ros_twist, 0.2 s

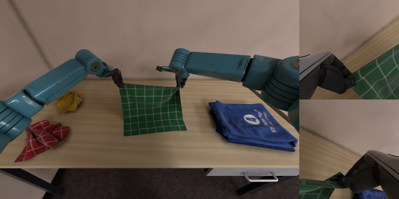R 677 -165 1007, 11 -7 -99, 84 -53 13, 0, tips 22 44 123, 16 56 125, 5 48 122. L 679 154 1007, 9 -19 -98, -99 8 -10, 0, tips 15 -45 122, 17 -54 125, 4 -49 123. Base. Head 0 40. Camera 165 0 1342, 77 0 -64, 0 -100 0

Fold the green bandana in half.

right_twist: {linear: {x: 0.079, y: 0.000, z: -0.068}, angular: {x: 0.00, y: 0.00, z: 0.00}}
right_gripper: {position: 0.000}
right_thumb: {thumb_x: 0.000, thumb_y: 0.000, thumb_z: 0.000}
right_index: {index_x: 0.000, index_y: 0.000, index_z: 0.000}
right_middle: {middle_x: 0.000, middle_y: 0.000, middle_z: 0.000}
left_twist: {linear: {x: 0.077, y: 0.000, z: -0.070}, angular: {x: -0.01, y: -0.05, z: 0.01}}
left_gripper: {position: 0.000}
left_thumb: {thumb_x: 0.000, thumb_y: 0.000, thumb_z: 0.000}
left_index: {index_x: 0.000, index_y: 0.000, index_z: 0.000}
left_middle: {middle_x: 0.000, middle_y: 0.000, middle_z: 0.000}
cmd_vel: {linear: {x: 0.000, y: 0.000}, angular: {z: 0.00}}
head: {pan: 0.00, tilt: 0.00}
